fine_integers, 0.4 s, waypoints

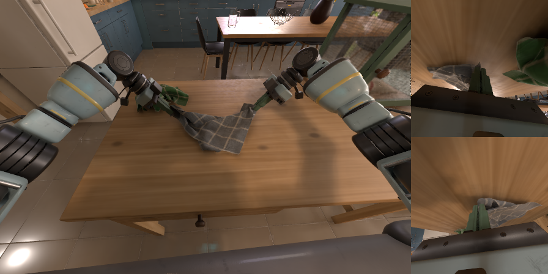R 666 -257 837, 0 58 -81, -100 0 0, 2. L 667 98 843, -1 -57 -82, 100 -1 -1, 2. Base. Head -5 50. Camera 224 -7 1193, 64 -6 -77, -9 -100 0
66646,-25726,83703,-18661,18612,5988,244,66744,9809,84348,18854,18745,-5970,174,0,0,0,-875,8715

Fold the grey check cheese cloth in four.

66736,-25713,83649,-18667,18608,5963,162,66768,9713,84295,18858,18736,-5956,0,5,-16,0,-864,8685
